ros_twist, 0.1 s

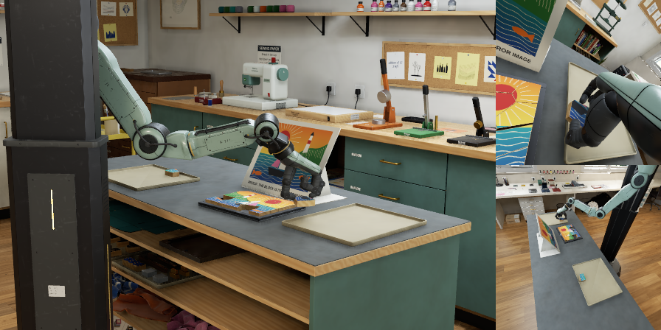R 123 -669 65, 0 0 -100, 38 -93 0, 27, tips 22 24 130, 22 87 131, 8 54 75, -13 52 68. Base. Camera -2019 -658 599, 98 7 -20, 7 -100 0

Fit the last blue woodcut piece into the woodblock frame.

twist: {linear: {x: 0.068, y: 0.239, z: 0.006}, angular: {x: 0.00, y: 0.02, z: 0.83}}
gripper: {position: 0.012}
thumb: {thumb_x: 0.000, thumb_y: 0.000, thumb_z: 0.000}
index: {index_x: 0.000, index_y: 0.000, index_z: 0.000}
middle: {middle_x: 0.000, middle_y: 0.000, middle_z: 0.000}
ring: {ring_x: 0.000, ring_y: 0.000, ring_z: 0.000}
cmd_vel: {linear: {x: 0.000, y: 0.000}, angular: {z: 0.00}}
